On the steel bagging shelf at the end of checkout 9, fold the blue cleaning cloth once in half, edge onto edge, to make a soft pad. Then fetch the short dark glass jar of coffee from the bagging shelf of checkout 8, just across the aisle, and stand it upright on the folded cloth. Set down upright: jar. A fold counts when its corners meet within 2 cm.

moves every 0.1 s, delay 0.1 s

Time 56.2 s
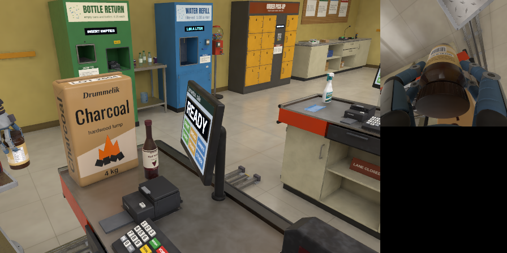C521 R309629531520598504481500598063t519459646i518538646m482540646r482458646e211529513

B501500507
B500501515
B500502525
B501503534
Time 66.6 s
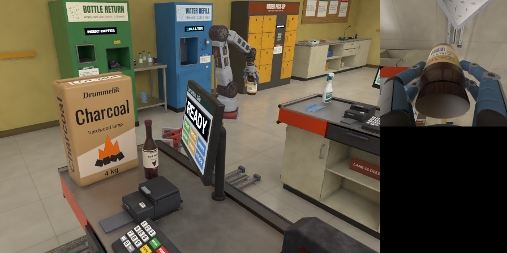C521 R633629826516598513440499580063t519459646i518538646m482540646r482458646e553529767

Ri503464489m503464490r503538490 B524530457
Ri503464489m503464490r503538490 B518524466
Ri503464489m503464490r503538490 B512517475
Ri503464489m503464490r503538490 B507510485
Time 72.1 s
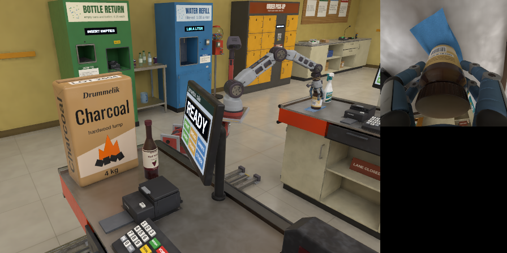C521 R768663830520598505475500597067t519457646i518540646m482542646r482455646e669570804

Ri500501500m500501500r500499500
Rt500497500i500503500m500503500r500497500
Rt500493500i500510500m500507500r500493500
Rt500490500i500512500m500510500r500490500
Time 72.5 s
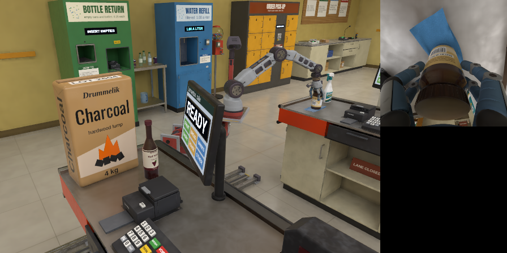C521 R768663830520598505475500597071t519455646i518542646m482544646r482454646e669570804

Rt500489500i500513500m500511500r500489500
Rt500490500i500511500m500511500r500489500
Rt500489500i500511500m500511500r500490500
hold
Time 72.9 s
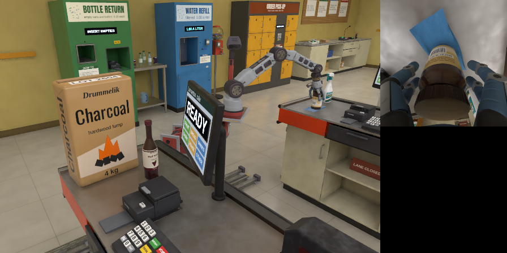C521 R768663830520598505475500597102t519441647i518558647m482558647r482439647e669570804

Rr500498500
Rt500499500
Rt500501500
hold
hold
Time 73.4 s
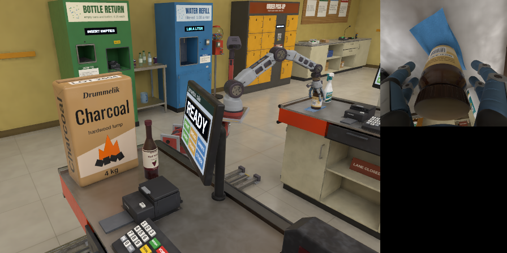C521 R768663830520598505475500597109t519437647i518563647m482562647r482437647e669570804

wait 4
R500499500
hold
R500497500
R500491500
R500481500
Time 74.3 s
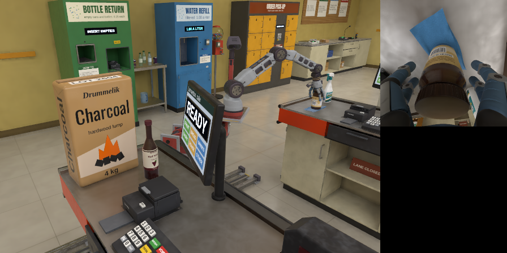C521 R768663830520598505475500597109t519437647i518563647m482563647r482437647e669570804

R500469500
R500460500
R500456500
R499454500
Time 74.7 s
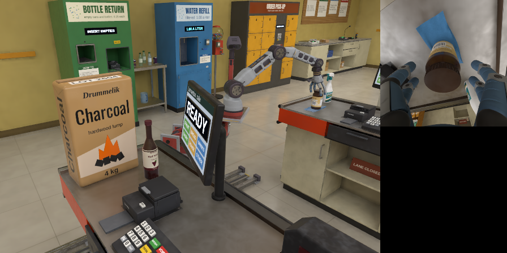C521 R768647830520598505475500597109t519437647i518563647m482563647r482437647e665566804

R496454499
R490456498
R476461494
R464468491
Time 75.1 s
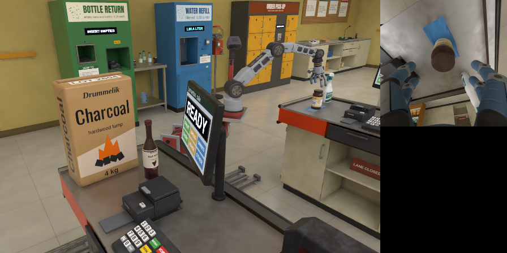C521 R765632829520598505475500597109t519437647i518563647m482563647r482437647e662562803

R458474489
R461481490
R469486493
R480491495
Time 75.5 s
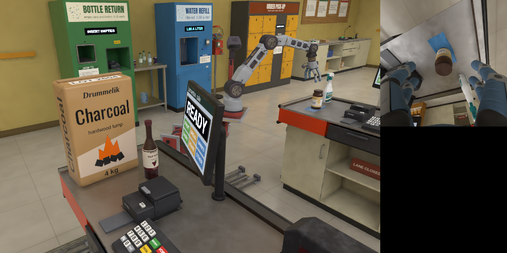C521 R748621825521598505475500597109t519437647i518563647m482563647r482437647e644545799

R491497498
R497499499
hold
hold
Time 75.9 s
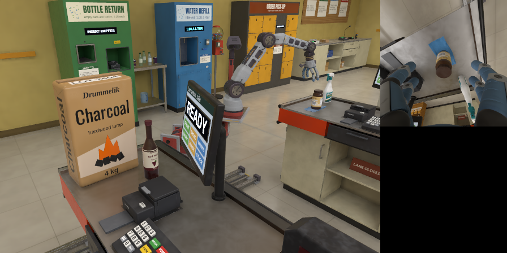C521 R746620825520598505475500597109t519437647i518563647m482563647r482437647e642544798

hold
hold
hold
R500500501
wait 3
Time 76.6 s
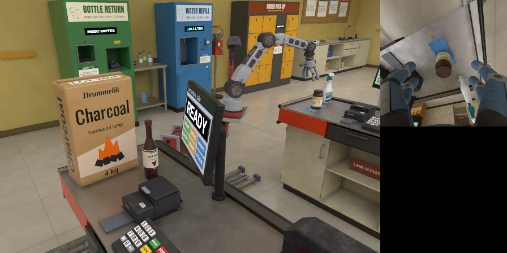C521 R746620825520598505475500597109t519437647i518563647m482563647r482437647e643544798

hold
hold
hold
hold
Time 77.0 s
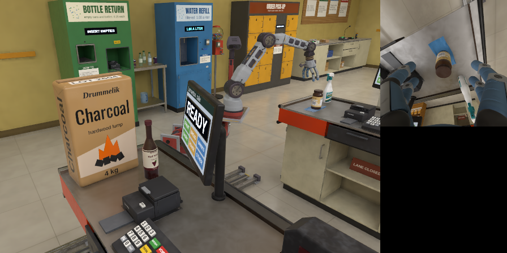C521 R746620825520598505475500597109t519437647i518563647m482563647r482437647e643544798

hold
hold
hold
hold
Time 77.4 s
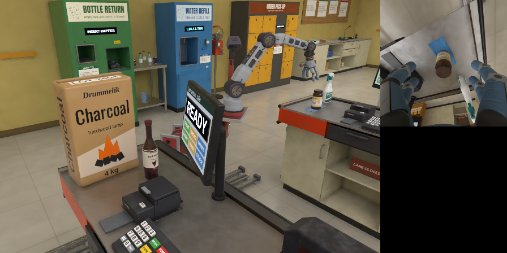C521 R746620825520598505475500597109t519437647i518563647m482563647r482437647e643544798

done
